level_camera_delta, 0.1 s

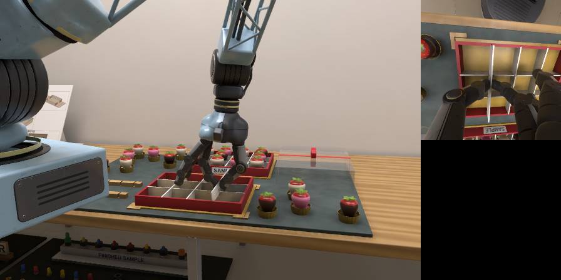R 17 291 885, -10 99 3, -96 -10 24, 0, tips 0 -12 175, 30 95 176, 0 8 178, -30 94 176. Camera 353, 0 21 98, 100 2 0

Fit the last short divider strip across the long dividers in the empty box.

R502505499502500508500t500515493i500500500m500475487r500500500
